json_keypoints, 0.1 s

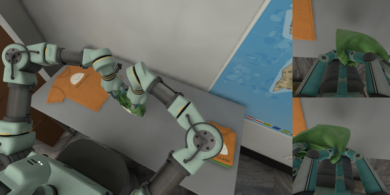R 464 -60 259, 4 8 -100, -46 -88 -9, 7, tips 0 -19 143, 7 -2 147, -7 -3 147. L 469 56 259, 5 -7 -100, 60 -80 9, 6, tips 0 19 143, 8 1 147, -5 3 147. Base. Camera 154 -234 888, 49 21 -85, 43 -90 3
{"right": {"points": [458.7, -69.7, 378.9, 470.1, -48.0, 260.6, 457.6, -71.9, 258.1], "thumb": [0.0, -19.3, 143.4], "index": [7.2, -1.5, 146.7], "middle": [-7.4, -2.8, 147.0]}, "left": {"points": [462.6, 63.8, 378.2, 476.8, 45.0, 259.8, 461.1, 66.1, 257.5], "thumb": [0.0, 18.9, 143.3], "index": [8.4, 0.9, 146.7], "middle": [-5.4, 3.1, 146.9]}, "base": [0.0, 0.0, 0.000]}

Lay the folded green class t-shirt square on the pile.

{"right": {"points": [460.3, -68.5, 380.3, 473.8, -37.6, 263.0, 456.3, -78.4, 258.7], "thumb": [0.0, -3.6, 135.5], "index": [-24.0, -13.5, 121.5], "middle": [25.5, -14.9, 120.5]}, "left": {"points": [454.2, 66.3, 379.6, 475.9, 41.4, 262.0, 446.2, 75.6, 258.1], "thumb": [0.0, 3.9, 135.9], "index": [-23.5, 14.0, 121.7], "middle": [26.9, 15.4, 119.9]}}
